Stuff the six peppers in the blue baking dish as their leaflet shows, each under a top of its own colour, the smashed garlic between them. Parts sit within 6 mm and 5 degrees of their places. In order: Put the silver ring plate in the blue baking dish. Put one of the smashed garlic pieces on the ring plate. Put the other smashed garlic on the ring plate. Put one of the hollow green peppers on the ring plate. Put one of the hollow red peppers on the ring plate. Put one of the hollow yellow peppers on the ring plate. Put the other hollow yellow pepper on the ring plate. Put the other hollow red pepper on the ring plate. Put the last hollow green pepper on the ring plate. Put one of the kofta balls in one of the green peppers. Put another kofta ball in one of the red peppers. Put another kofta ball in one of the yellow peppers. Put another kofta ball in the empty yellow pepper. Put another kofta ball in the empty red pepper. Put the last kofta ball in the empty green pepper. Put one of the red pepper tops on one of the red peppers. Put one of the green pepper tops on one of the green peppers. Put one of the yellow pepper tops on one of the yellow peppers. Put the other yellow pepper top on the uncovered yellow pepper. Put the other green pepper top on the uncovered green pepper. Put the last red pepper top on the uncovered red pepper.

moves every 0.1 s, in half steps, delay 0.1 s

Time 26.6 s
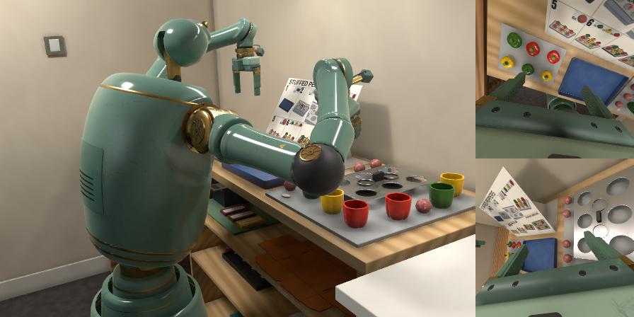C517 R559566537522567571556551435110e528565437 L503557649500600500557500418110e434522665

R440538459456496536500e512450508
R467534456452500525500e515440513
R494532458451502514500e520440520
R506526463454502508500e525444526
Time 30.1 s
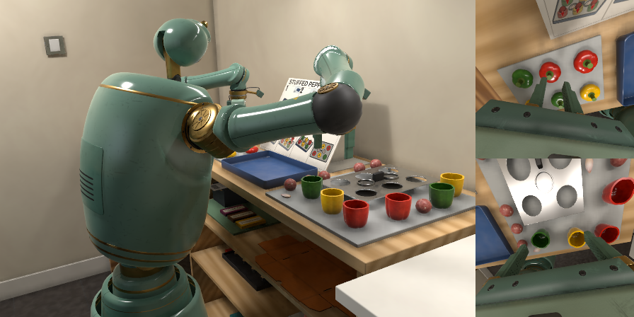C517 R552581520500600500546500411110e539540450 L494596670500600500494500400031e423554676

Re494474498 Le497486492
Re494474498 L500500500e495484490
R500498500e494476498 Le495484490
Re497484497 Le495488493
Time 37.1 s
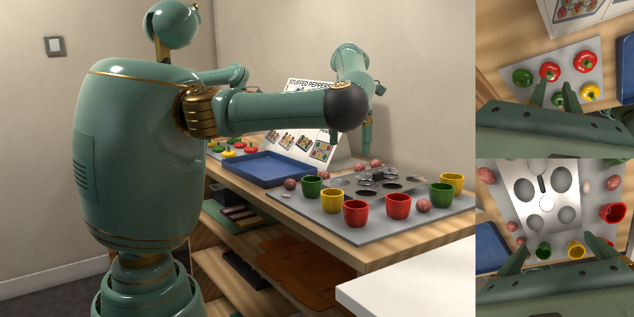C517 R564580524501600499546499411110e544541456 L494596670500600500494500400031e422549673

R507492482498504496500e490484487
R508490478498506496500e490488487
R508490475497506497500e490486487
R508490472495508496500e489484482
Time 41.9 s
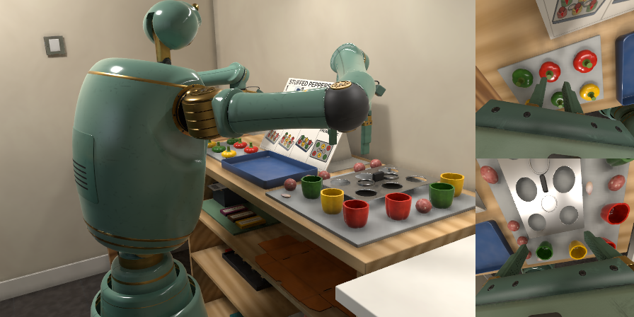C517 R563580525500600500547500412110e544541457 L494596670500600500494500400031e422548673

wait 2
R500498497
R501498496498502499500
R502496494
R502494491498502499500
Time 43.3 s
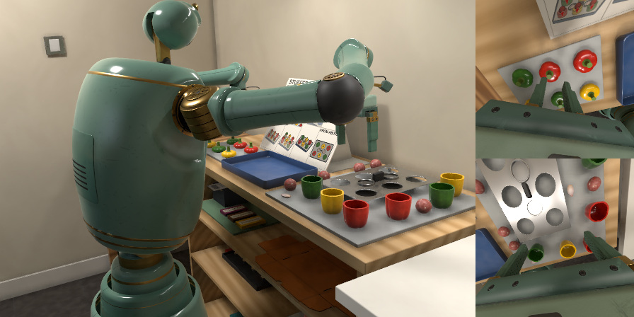C517 R567577517505600495539494408110e540536452 L494596670500600500494500400031e422548673

R508492462497512497500e482490482
R507492461498512499500e480494477
R504494461500512497500e478498476
R503496460500512497500e477500475
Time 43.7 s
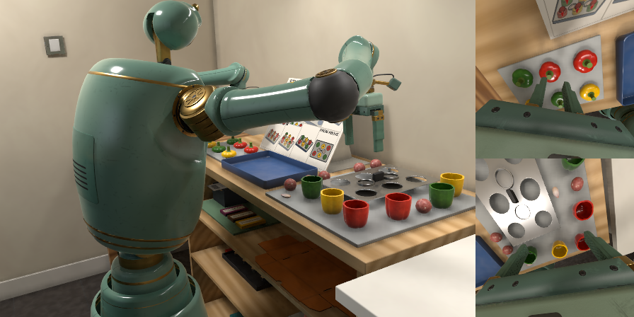C517 R569575508506600493531492405110e536534447 L494596670500600500494500400031e422549673

R501500462500512500500e477502475
R500502466503512503500e480504480
R499506467503512503500e479508479
R496510470505510504500e480512480
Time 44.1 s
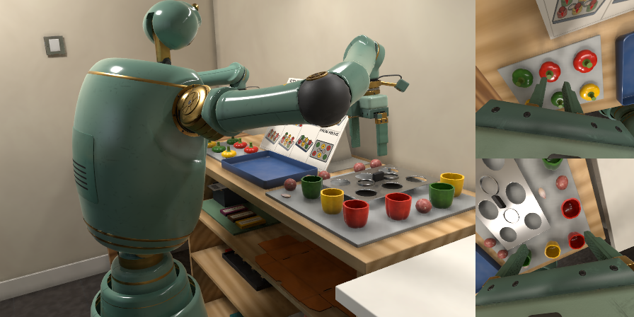C517 R570575500506600494522493403110e531535441 L494596670500600500494500400031e422549673

R495512478507508504500e483522483
R493514484507508504500e486526485
R492516491506506505500e489526491
R491518498508504507500e497526495
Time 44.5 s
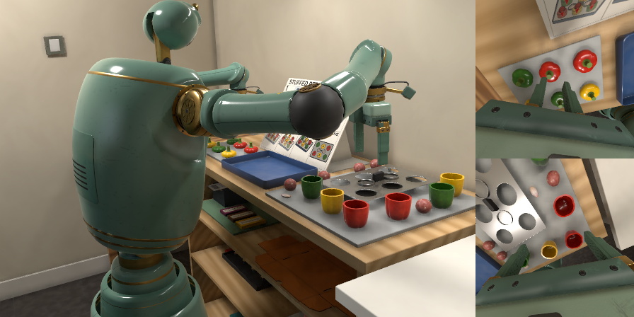C517 R569578495503600499515498401110e528539437 L494596670500600500494500400031e422548673

R492520506509502508500e500528497
R491520513509498505500e498524499
R492518519509496505500e503502500
R491516526508496507500
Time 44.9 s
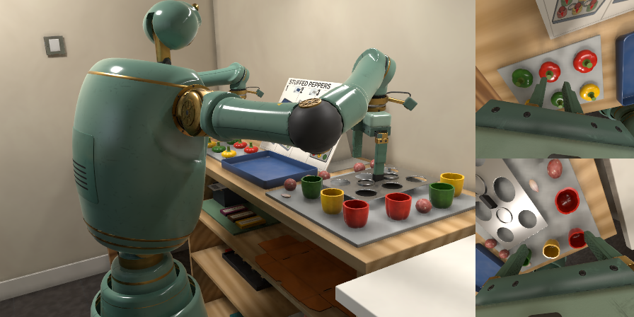C517 R567583496498600505514506401110e527545436 L494596670500600500494500400031e422549673

R492514530509494505500
R493512533507492504500e500422513
R493508536506490502500
R494500537504490501500
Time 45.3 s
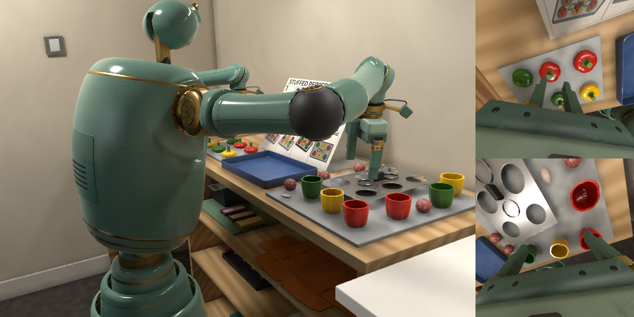C517 R565587503493599510519512402110e528535438 L494596669500600500494500400031e422549673

R492500540504488501500
R493498539503488500500
R494496537501488498500
R496494536500488497500
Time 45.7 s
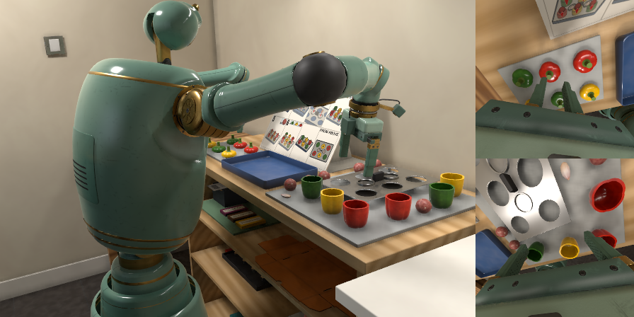C517 R564587511491599512527514405110e530525444 L494596670500600500494500400031e422549673

R495492533500488497500
R497490529497488497500
R498488524495490496500
R497488521497492495500
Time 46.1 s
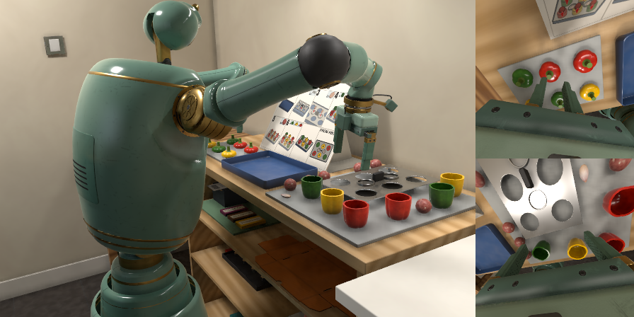C517 R563586518492599509536512407110e534518451 L494596670500600500494500400031e422549673

R497488516497492495500
R498488514495492496500
R500490513495494496500
R501490508495494493500
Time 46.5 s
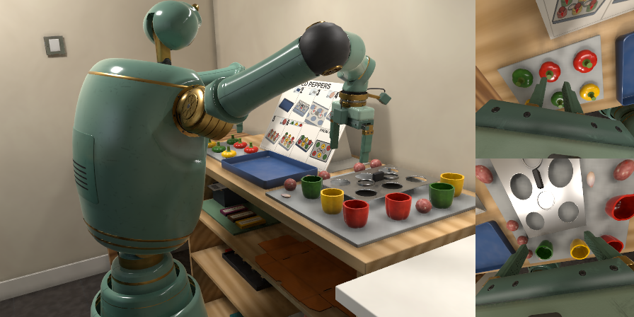C517 R563583523495600505542507410110e535513456 L494596670500600500494500400031e422549673

R500490506495494493500
R502490504495496496500
R500492503497498497500
R500494503497498497500
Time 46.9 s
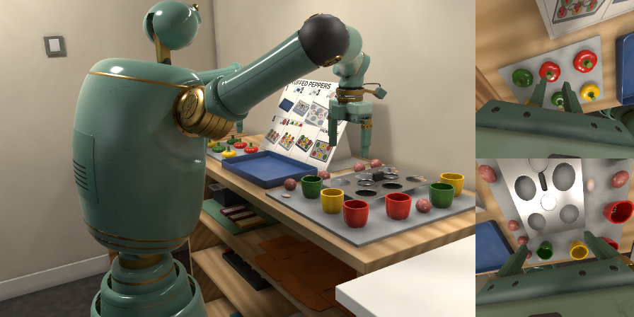C517 R563581524498600502546502411110e535509459 L494596670500600500494500400031e422549673

R500494500
R500496500498500499500
hold
hold
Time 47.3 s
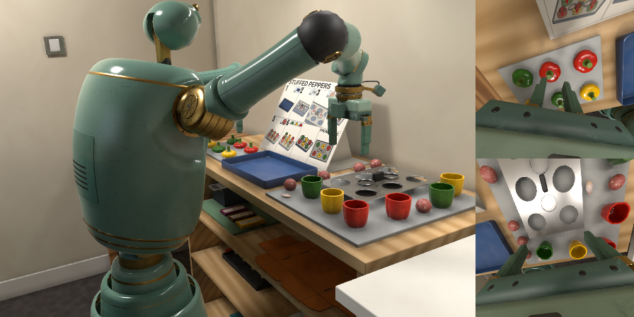C517 R564580525500600500547500411110e535508461 L494596670500600500494500400031e422549673

R498498499
hold
R498496499e496492502 L500500500
R498490499e488470511 Le498498499
R498480499e483448517 L498500499e498492496
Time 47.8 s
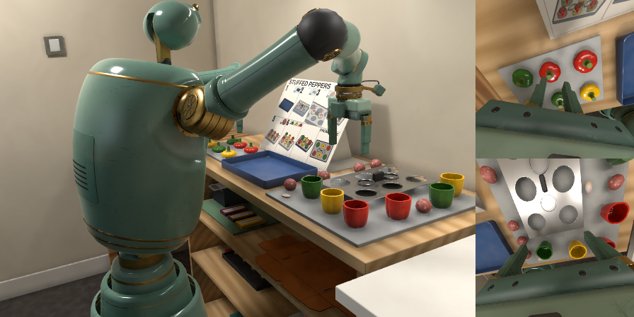C517 R564580525500600499547499411110e534507461 L494596670500600500494500400031e422549673

R497472500501500498500e482440518 Le497488492
R497468500e482440518 L498502499e498486490
R498466499e484444518 Le498484490
R501464498e487448515 L499500502e496482489
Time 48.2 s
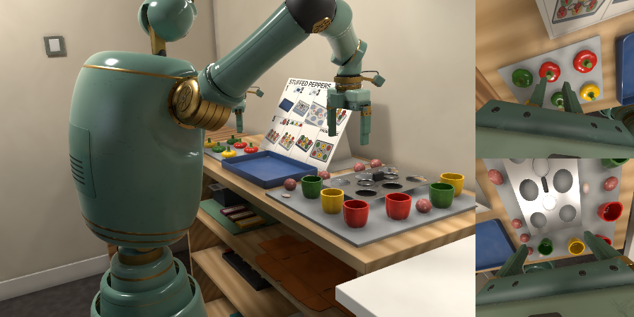C517 R563573525501600500547500411110e530495465 L494596670500600500494500400031e422546671

R500464500e490452512 Le496482489
R498468499e492458512 L498498499e498482490
R498474499e494464510 Le498484490
R500480500e493472508 L500498500
